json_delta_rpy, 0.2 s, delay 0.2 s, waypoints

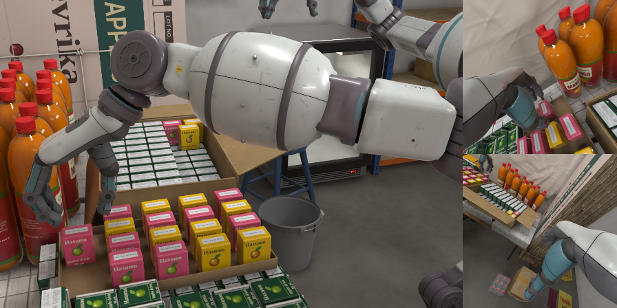R 452 -560 427, 0 0 -100, 100 0 0, 119, tips 21 -14 152, 30 130 154, 6 130 155. L 1049 86 240, 2 0 -100, -100 -4 -2, 52, tips 22 -22 153, 34 -93 154, 9 -94 155. Base. Camera 992 775 622, -24 -88 -41, -96 26 0

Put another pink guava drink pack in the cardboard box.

{"right": {"position": {"x": -0.7, "y": 0.4, "z": 0.1}, "thumb": {"thumb_x": -0.1, "thumb_y": 0.1, "thumb_z": 0.0}}, "left": {"position": {"x": 2.5, "y": 1.4, "z": -2.0}, "rotation": {"roll": 0.1, "pitch": -0.6, "yaw": 0.1}, "grip": 0.44, "thumb": {"thumb_x": -0.2, "thumb_y": 0.2, "thumb_z": -0.1}}, "base": {"forward": -0.1, "left": 0.3, "turn_left": 0.0}}
